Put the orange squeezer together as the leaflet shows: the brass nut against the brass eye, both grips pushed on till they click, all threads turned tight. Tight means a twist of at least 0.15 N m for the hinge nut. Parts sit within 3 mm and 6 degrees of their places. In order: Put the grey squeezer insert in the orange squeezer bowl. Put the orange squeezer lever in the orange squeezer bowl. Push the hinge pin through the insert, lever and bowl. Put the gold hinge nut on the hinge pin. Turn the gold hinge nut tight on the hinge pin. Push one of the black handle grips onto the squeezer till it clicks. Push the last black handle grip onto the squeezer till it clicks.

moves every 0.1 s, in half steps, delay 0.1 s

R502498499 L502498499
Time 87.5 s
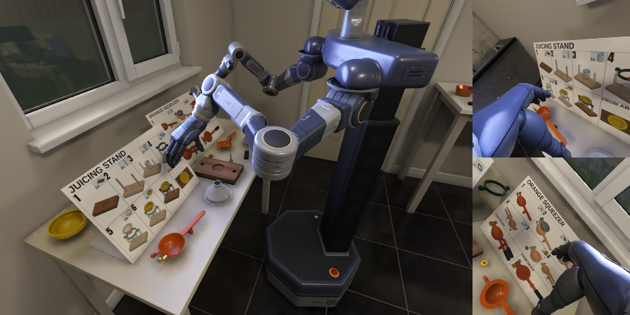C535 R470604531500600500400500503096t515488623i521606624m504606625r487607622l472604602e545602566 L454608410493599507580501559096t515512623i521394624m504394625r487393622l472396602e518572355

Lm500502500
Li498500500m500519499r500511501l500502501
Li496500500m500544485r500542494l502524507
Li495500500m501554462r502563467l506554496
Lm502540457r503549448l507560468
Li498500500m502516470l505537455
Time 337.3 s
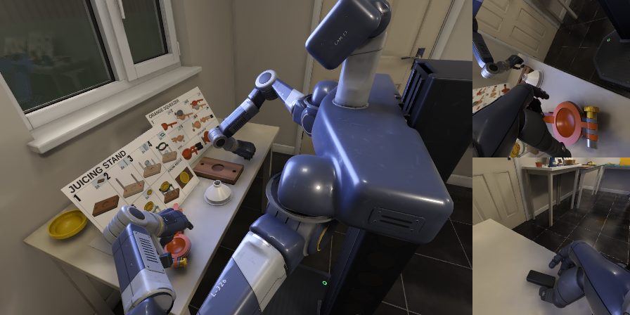C535 R507662491504581558600500492023t515520625i515573626m506543574r490540566l479539560e531576485 L449650360478595522431500428071t515512623i515395624m507456574r490460566l479461559e476593265

R499522498
R502512499
hold
hold
hold
Rt499510500i500491500
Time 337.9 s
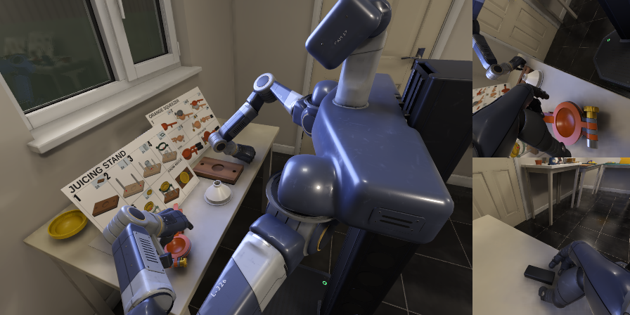C535 R507666491504581558600500492024t516519625i515573626m506543574r490540566l479539560e529579484 L449650360478595522431500428071t515512623i515395624m507456574r490460566l479461559e476593265

Rt499513500i500488500
Rt499513500i500487500
Rt500506498i501494498
Rt500514495i502486495m500500497r500500497l500500498
Rt501521492i503480492l500500497
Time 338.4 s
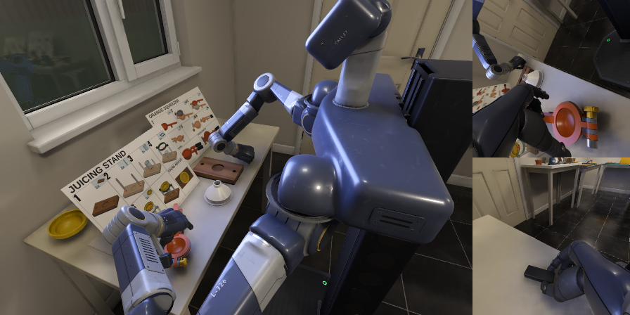C535 R507666491504581558600500492009t516529625i516563625m506543574r490540566l479539560e530579484 L449650360478595522431500428071t515512623i515395624m507456574r490460566l479461559e476593265

Rt501514496i502487496m500500497r500500497
Rm500500497r500500497l501500497
Ri502486496m500500497r500500497
Rm500500497r500500497l501501498
Rm500500497r500500497l500500498
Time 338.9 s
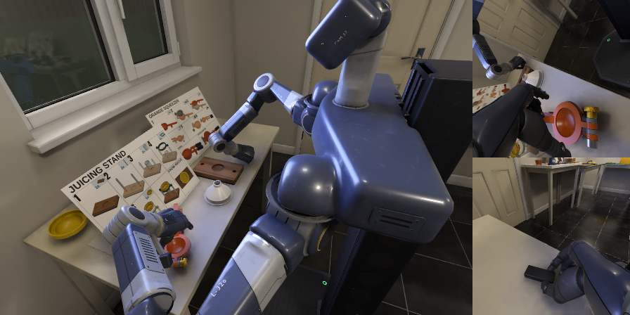C535 R507666491504581558600500492008t516530624i515563625m506544569r490540561l479539555e530579484 L449650360478595522431500428071t515512623i515395624m507456574r490460566l479461559e476593265

L502506499
Rm500500497r500501497l500500498 L502518499
L502528499
Rm500500497l500501499 L502534499e498514505
L502534499
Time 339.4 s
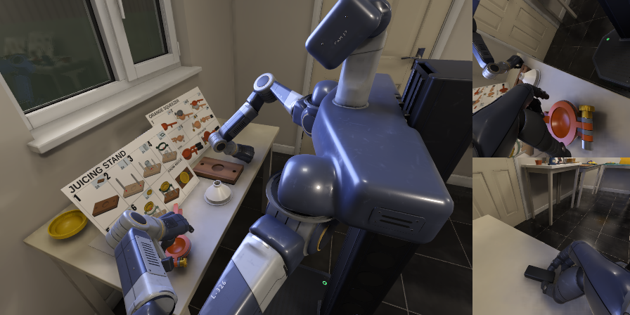C535 R507666491504581558600500492008t516530624i515563625m506544565r491541557l479540552e530579484 L449654360478595522431500428071t515512623i515395624m507456574r490460566l479461559e476595265

Rm500501498r499501499l500501499 L502530499
L503520501
hold
Rr500502499l500501499 L502500499
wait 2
Lt500493501i500513501
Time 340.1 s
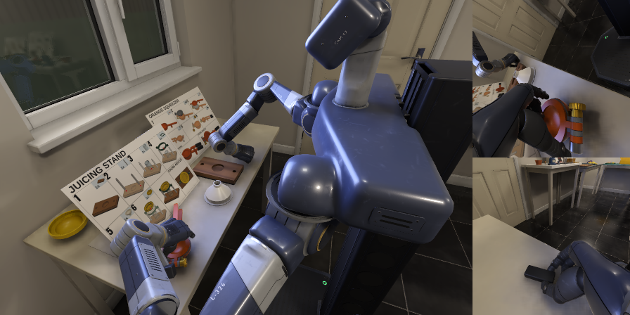C535 R507666491504581558600500492009t516530624i515563625m506545563r490543556l478542550e530579484 L449661360478595522431500428071t515512623i515395624m507456574r490460566l479461559e476598266

Lt500489501i500517501
Lt500486501
Lt500495501i500501501
Lt499492502i500509502m500500499r500500499l500500499
Lt500479502i501523500m500500497r500500497l501500497
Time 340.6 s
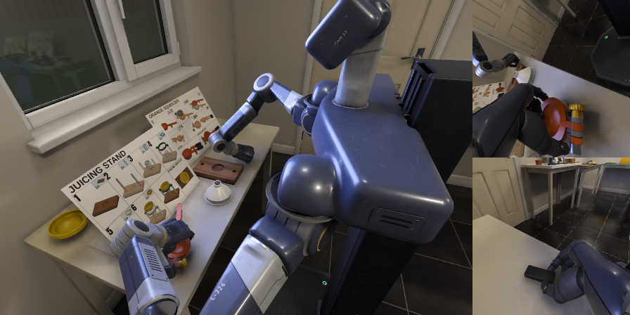C535 R507666491504581558600500492009t516530624i515563625m506545563r490543555l478542550e530579484 L449661360478595522431500428056t516502625i515407625m507456574r490460566l479461559e476598266

Lt501466499i503535496
Lm500500497r500500497l501499497
Lt501465499i502533496m500500497r500500497
Lm500500497r500500497l500500498
Lm500500497r500500497l500500498
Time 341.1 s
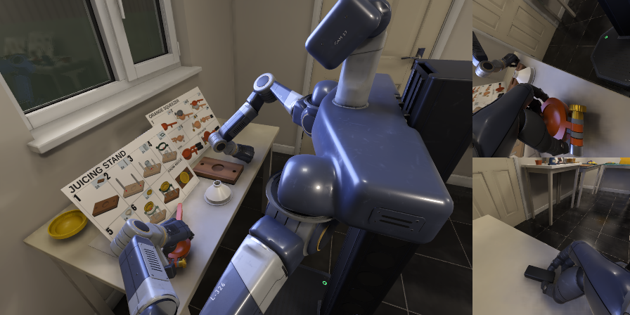C535 R507666491504581558600500492009t516530624i515563625m506545563r490543555l478542550e530579484 L449661360478595521431500428053t515501625i516411626m507456569r490460561l479460555e476598266

hold
Lt502466499m500500497r500499497l500499498
R502492499 L502498495500502500500
R500476500500502500500 L501498487500510500500m500500497l500499498
R494458492500508500500 L502498478500516500500m500499498r499499499
R487444479500518500500 L501498471500518500500
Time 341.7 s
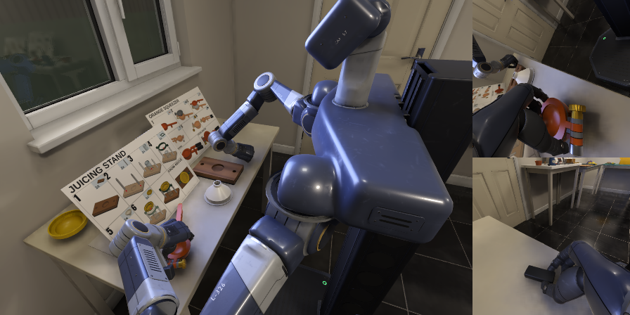C535 R507664491505581558600500492009t516530624i515563625m506545563r490543555l478542550e530577484 L449661358479595522429500430053t515501625i515411626m507456565r490459557l479459552e477598266

R477438466500530500500 L503498471500518500500e501494497
R467440457500542500500t501515496i503485495e470484480 L503498475500518500500m500500499r500498499l500499499
R462446451500548500500t501518494i503481493e457478470 L501498482500514500500
R461450449500550500500t502522492i504478491e456482468 L501498491
R462456451500552500500t502525491i504476490e462490470
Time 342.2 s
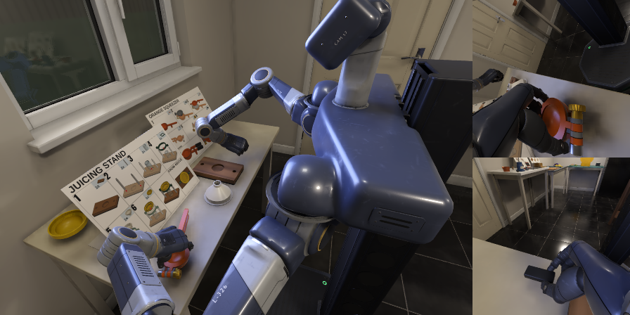C535 R500648481523581554592500461008t516530624i515563625m506545563r490543555l478542550e524572480 L449661352482595526418500442053t515501625i515411626m507455563r490457556l478458551e477598265

R465466454500554500500t503527489i505473488e463486468
R467478457500554500500t503530487i506471486e462486466
R468488459500554500500e469496472
R469494461500554500500t502526490i505473488e480508482
R471498462500552500500t503528489i506472487e490520496
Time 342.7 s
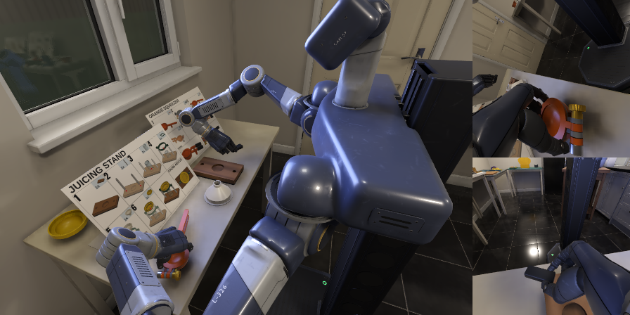C535 R490640467546581536561500421007t516531624i515562625m506545563r490543555l478542550e515568472 L449661351482595525418500443053t516501625i515411626m507455562r490457556l478458551e477598265

R474500463500552500500t503529488i506470486e502532510
R475500465500554500500e516542522
R475500465501554502500e521534524
R475500465501554502500t502527489i505473488e521528524
R474498463500554500500t503525490i505475489e525526524
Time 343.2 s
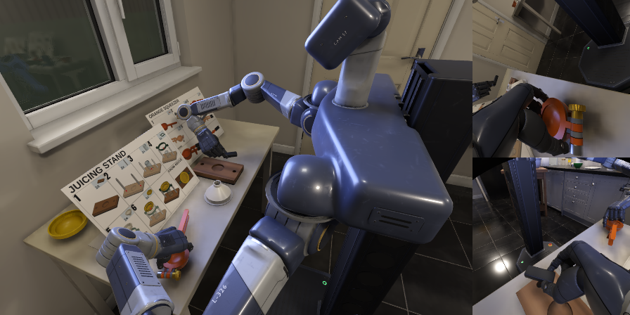C535 R482640456558581509514500401007t516531624i515562625m506545563r490543555l478542550e517575475 L449661352482595525418500443053t516501625i515411626m507455562r490457556l478458551e477598265

R476498462498554501500t503527489i505473488e531526528
R476500464498554501500t503530488i506470486e541528531
R476500464500554500500e548534532
R476500462500554500500e551538529
R476498462501554502500e555540527
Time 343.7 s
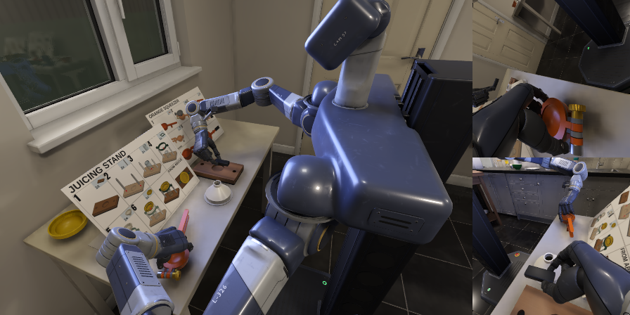C535 R474640445555581478463500407007t516531624i515562625m506545563r490543555l478542550e527583483 L449661352482595525418500443053t516501625i515411626m507455562r490457556l478458551e477598265

R478498462501554502500e553534523
R478500462500554500500e552516520
R477506460500554500500e541502515
R475514456501554502500e533496512
R474520452501554502500
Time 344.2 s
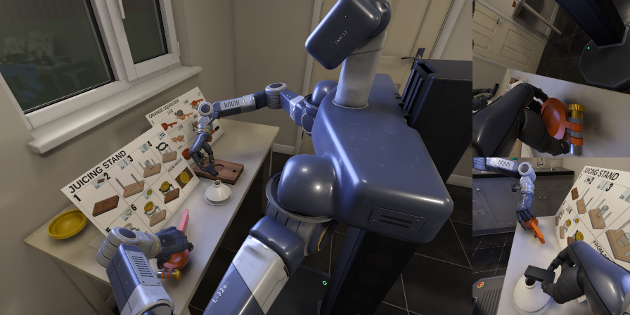C535 R466640433537581454422501437007t516531624i515562625m506545563r490543555l478542550e541589489 L449661352482595525418500443053t516501625i515411626m507455562r490457556l478458551e477598265

R473528451500554500500
R470536450500554500500
R469546446502554499500e460446486
R472552442502550499500e424418469
R477554445501540502500
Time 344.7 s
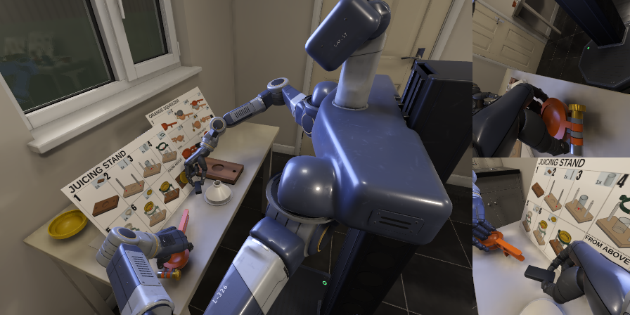C535 R456649419510581442401501484007t516531624i515562625m506545563r490543555l478542550e541582489 L449661352482595525418500443053t516501625i515411626m507455562r490457556l478458551e477598265

R487546458501526502500
R496538474503514501500
R498524486t502527489i505473488
Rt501518494i503481493m500501499
R503502501t501512496i502487495
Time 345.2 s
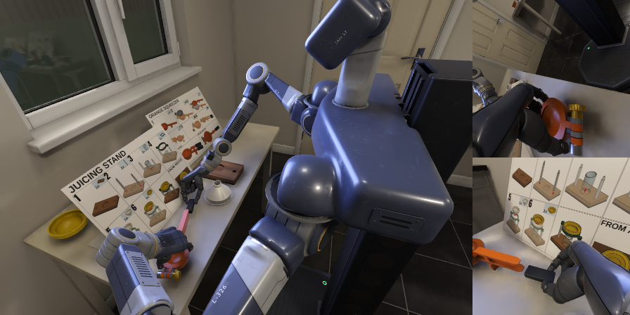C535 R452660408497581441400500506007t516531624i515562625m506545563r490543555l478542550e521567477 L449661351482595526418500443053t516501625i515411626m507455562r490457556l478458551e477598265

hold
Rt501513496
R501498497499500503500i502486496m500499501
R499498492497500503500
R498500486496500502500
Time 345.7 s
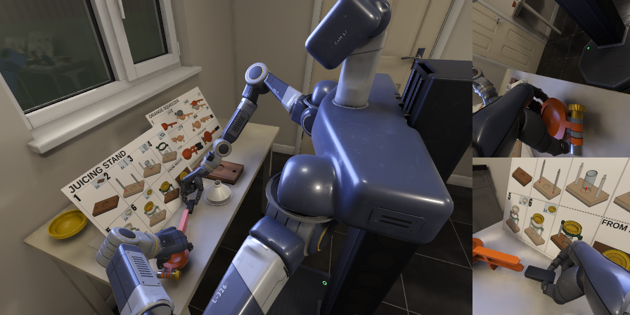C535 R452660408496581441400500506009t516530624i515563625m506545562r490543555l478542550e521567477 L449661351482595525418500443053t516501625i515411626m507455562r490457556l478458551e477598265

R499500483
R500498485498500501500
R501498487
R502500490
hold
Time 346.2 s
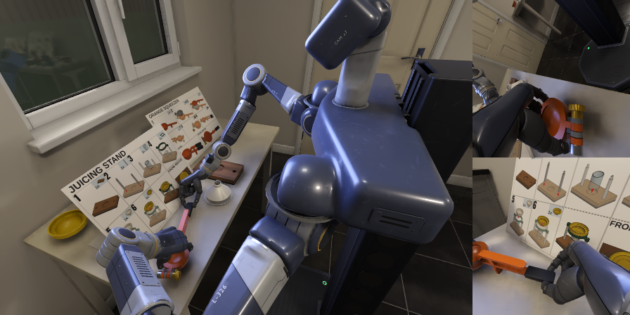C535 R451660404496579439400499506009t516530624i515563625m506545563r490543555l478542550e518567474 L449661351482595525418500443053t516501625i515411626m507455562r490457556l478458551e477598265

hold
hold
hold
R502498488
R501498476
R501498465
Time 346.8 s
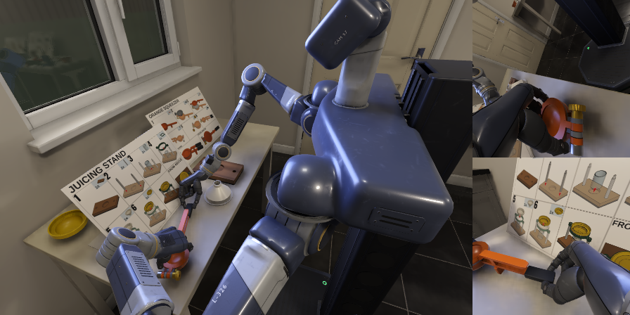C535 R451660403496579439400499506009t516530624i515563625m506545563r490543555l478542550e516566473 L449661352482595525418500443053t516501625i515411626m507455562r490457556l478458551e477598265

R501498461501502502500
R500500463
R500500468
R500498474498500501500
R502498478
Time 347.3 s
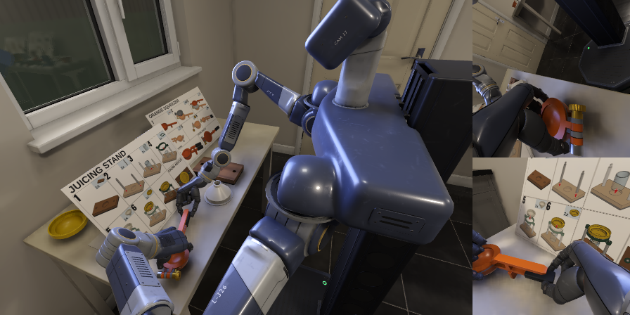C535 R450660393495580440400498507009t516530624i515563625m506545563r490543555l478542550e508561461 L449661351482595526418500443053t516501625i515411626m507455562r490457556l478458551e477598265

R502498480
R504498474t503516496i503483494
R504500472t505519494i504480492
R504498472t506522493i504477491 Lt496465498i501531496
Rt508525491i505474489 L504498509
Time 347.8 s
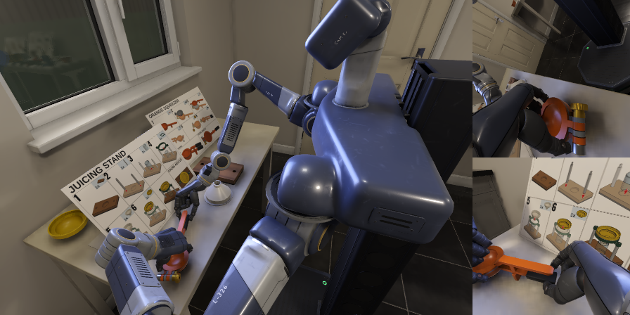C535 R450660389494579439400498507008t512531623i515563625m506545563r490543555l478542550e505560456 L449661350482595525418500442054t520503625i516413626m507455562r490457556l478458551e478597265

Rt508528489i505472487 Lt494463499i501528496
R506500484t509530488i506471486
hold
hold
R506498493 Lt493462499
R506498504
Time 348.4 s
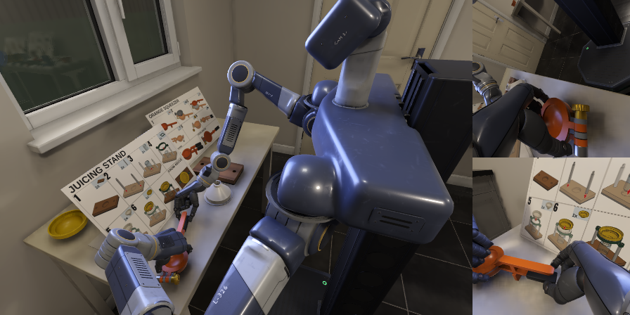C535 R450660388494579440400498507007t512531623i515562625m506545563r490543555l478542550e504559455 L449661350482595524418499442055t520505624i516415626m507455562r490457556l478458551e478597264

R505500513
R506498519
R505498522
R503498523t507528489i505475489
R500498515t506529488i505473488
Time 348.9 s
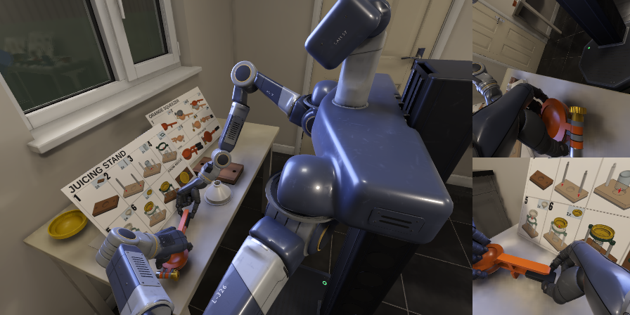C535 R451660393495579439400498506008t515530624i515562625m506545563r490543555l478542550e508561461 L449661352482595525418500442054t514503624i515413626m507455562r490457556l478458551e477598265

Rt506531487i505472487
hold
hold
Rt505523492i502478491
R502498499t504520494i501481493m500501499
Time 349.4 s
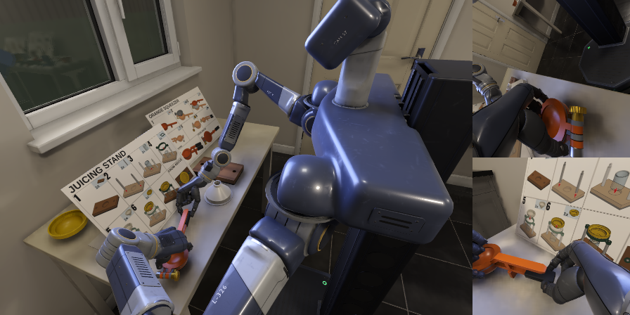C535 R450660394495579439400498506008t516530624i517562625m506545563r490543555l478542550e509562463 L449661351482595525419500442054t514503624i514413626m507455562r490457556l478458551e478598265

R501498493t504523492i502478491 Lt500464499
R501498487t505527490i504476490
R500498480t506530488i505474488m500500501
R500498478503500501500t507531487i506472487
R502498478i505472487
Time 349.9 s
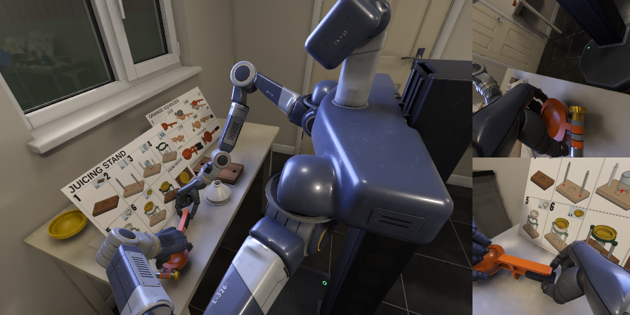C535 R450660391495579439400498506008t515530624i516562625m506546562r490543555l478542550e507561460 L449661351482595525419500442054t516503624i515413626m507455562r490457556l478458551e478598265

R502498473
R501498471
R504498472
R505498476 Lt493463499i502526497
hold
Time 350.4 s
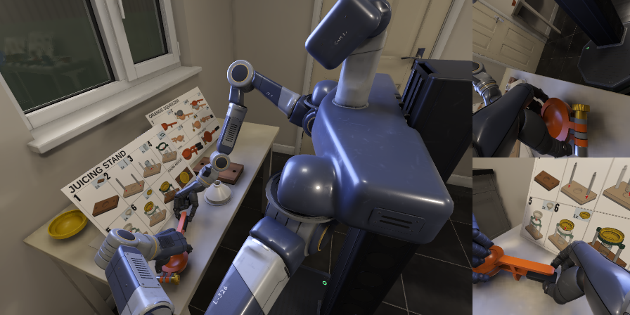C535 R449660388494580441400498507008t513531624i515562625m506545563r490543555l478542550e504559454 L449661350482595524419499442055t520505624i516415626m507455562r490457556l478458551e478597264

R505498481498498501500 Lt491464500i501523498
hold
R506500484
R508500492t511530487 Lt490462499i500523497
R508498503 Lt491461499i501524497
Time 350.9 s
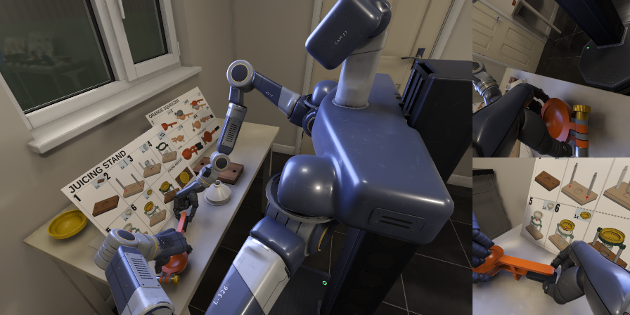C535 R449660387494580441400497507008t513531624i515562625m506545563r490543555l478542550e504558454 L449661350482595524419500442056t520506624i517416626m507455562r490457556l478458551e478597264

R505498513
R506500519
R503498523 Lt495462499i501527496
R503498523 Lt497461499
R501498519
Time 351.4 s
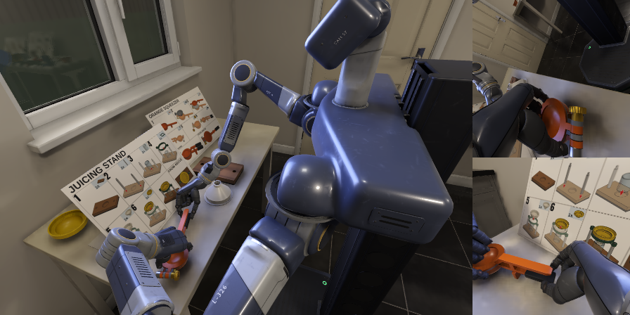C535 R450660392495580440400497506008t517530624i515561625m506545563r490543555l478542550e507560460 L449661352482595526419501442053t513502624i515412626m507455562r490457556l478458551e478598265

Lt501465499i504532496
hold
hold
R498498501t503517495i502486495 Lt500483501i502517500
R498498494t500501500i500499500 Lt499500500i499500500
R498498496t501498500i500501500 Lt499501500i500498500
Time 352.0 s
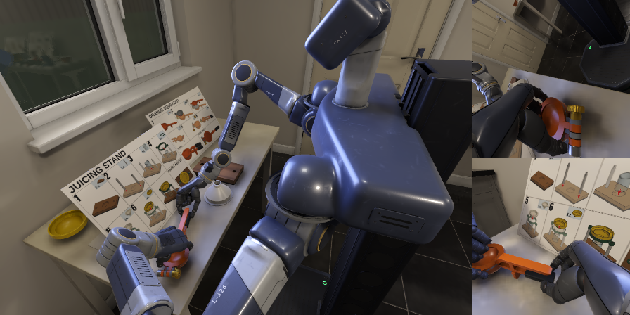C535 R451660392495580440400498505009t517530624i515562625m506545563r490543555l478542550e508561461 L449661352482595526419501442053t514500625i515410625m507455562r490457556l478458551e477598265

Rt501498500i500502500 Lt499502500i500497500
Rt501497500i500503500 Lt499502500i500497500
Rt500492500i500508500m500500502r500499502l500499501 Lt500507499i500490499m500501503r500501502l500501501
Ri500509500m500498507r500496504l501498505 Lt501508499i501489499m500501507r500503503l501503503
R503498503t499495500m500500506r500499505l500499504 Lm500502507r500502506l500501504
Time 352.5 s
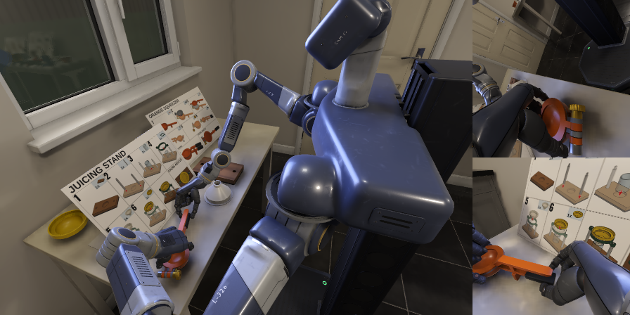C535 R450660392494580440400497506017t517524624i515567625m506545563r490543556l478542551e507560460 L449660352482595526418500443062t513506624i514403625m507456563r490457556l478458551e477598265

R504490514m500500506r500499503l501498504 Lt502501500m500500506r500501504l500501503
R505480528t499500500m500499505r500501505l500499504 Lt501500500m499500505l501501505
R507468549m500499504l501499504 Lr500500502
R512462571 L503496501r500500502l501500504
R517460586m500500501r500500502 L503486501r500500502l500500502
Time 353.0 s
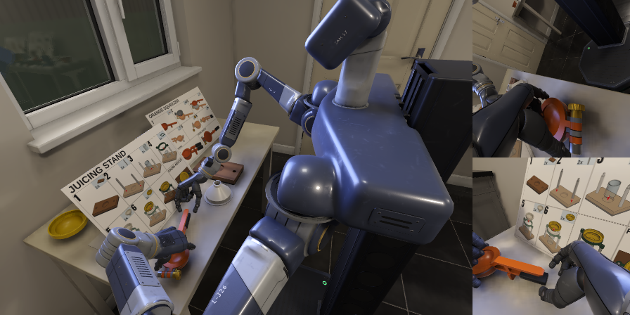C535 R451656398494580440400498506024t516520624i515573625m506544573r490541564l479539558e513559466 L449661351482595526418500443070t515511623i515395624m506457573r490460562l479461558e477598265

R522464595l500500501 L503474501r500500502
R526466600r500499501 L503458501m500500501r500500502
R533470599r500499501e635582569 L503444501
R541476598e627572545 L502440499r500500501e497466497
R547480593e617562527 L502442499e494464500
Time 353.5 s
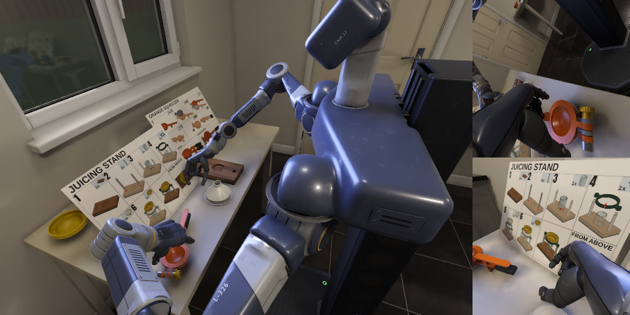C535 R457647424494580440400497506024t515520624i515574625m506544574r490540566l479539560e546572490 L449652352482595525418500443070t515511623i515395624m506457574r490460565l479461559e477594264

R553484591e607550512 L502454499
R559488588e598540502 L503468501
R560488587e588534493 L500484500
R560490587500502500500e582528488
R561492589500506500500e576518484
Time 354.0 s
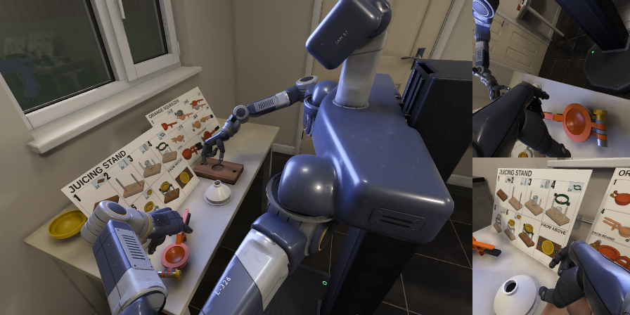C535 R472642450494580440400497507024t515520624i515574625m506544574r490540566l479539560e576585492 L449641352482595525418500443070t515511623i515395624m506457574r490460566l479461559e477588264

R562494587499508498500e566514481 L502500499
R564496586497512499500e561510479
R566498585499514498500e562504476
R568500584499518498500e555506475
R566500585499522498500e552500474 L502498499
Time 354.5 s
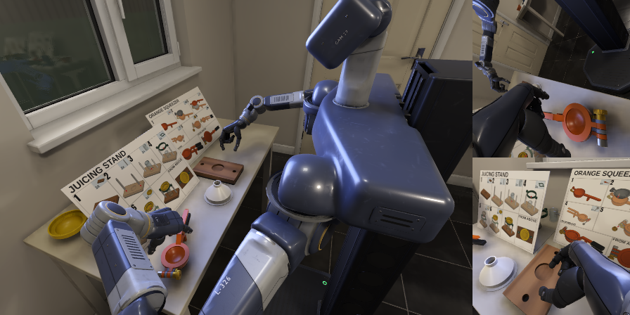C535 R489641474488579440401498516024t515520624i515574625m506543574r490540566l479539560e596588486 L449641352482595525418500443070t515511623i515395624m506457574r490460566l479461559e477588264

R567502583499522498500e546500474
R569502582499522498500e541504474
R568500584498522501500e532506478
R568502584497522499500e526506480
R567504583499526498500e525504481
